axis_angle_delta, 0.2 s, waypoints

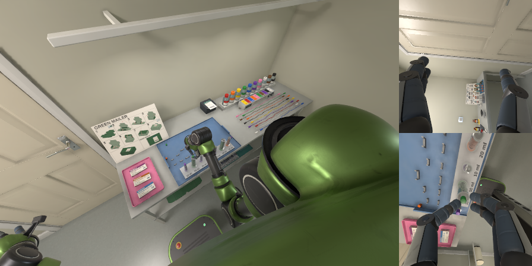R 452 -233 179, -7 -2 -100, -93 -35 7, 16, tips 0 -17 145, 12 16 146, -12 16 147. L 467 483 388, 83 56 0, 0 0 -100, 126, tips 0 75 145, 12 -74 147, -12 -74 147. Base. Head -33 52. Camera 96 -41 899, 52 -34 -78, -55 -84 0

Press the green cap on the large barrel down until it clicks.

right position: -1.2 -0.1 0.0; rotation: 0.01 0.99 -0.11 0.2; gripper: 1.6; thumb: 0.0 0.0 0.0; index: 0.0 0.0 0.0; middle: 0.0 -0.1 0.0
left position: 0.0 0.0 0.0
base: 0.0 0.0 0.0
